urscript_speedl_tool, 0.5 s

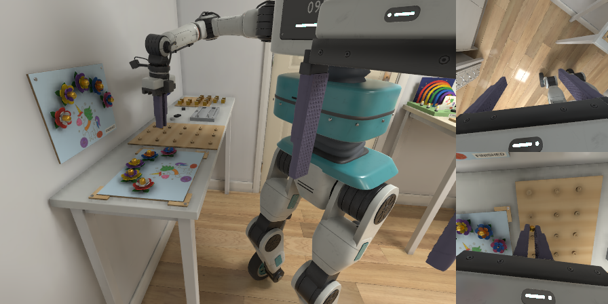R -238 276 770, -9 100 4, 31 -1 95, 13. L 127 135 173, 0 100 0, -54 0 84, 128. Base. Camera 352, 1 45 89, 100 -2 0

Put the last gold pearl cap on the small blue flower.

speedl(in_tool([-0.149, -0.160, 0.008, -0.01, -0.01, 0.23]), a=5) # right
rq_move(241) # right
speedl(in_tool([0.000, 0.000, 0.000, 0.00, 0.00, 0.00]), a=5) # left
rq_move(0) # left
set_base([0.000, 0.000, 0.000])
